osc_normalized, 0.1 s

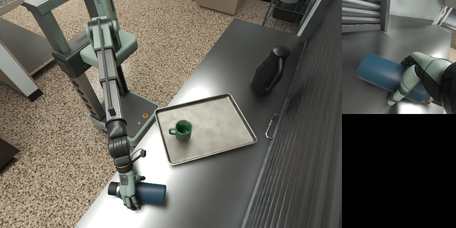R 757 -618 38, 28 13 -95, 41 -91 0, 96, tips 15 -12 123, 21 106 124, 4 107 125, -12 107 122. Camera 973 -710 886, -30 48 -82, 86 52 -1

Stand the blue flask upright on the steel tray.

[0.000, 0.000, 0.000, 0.000, 0.000, 0.000, -0.82, 0.000, 0.011, 0.001, 0.000, -0.012, 0.001, 0.000, -0.014, 0.000, 0.000, -0.009, 0.000]
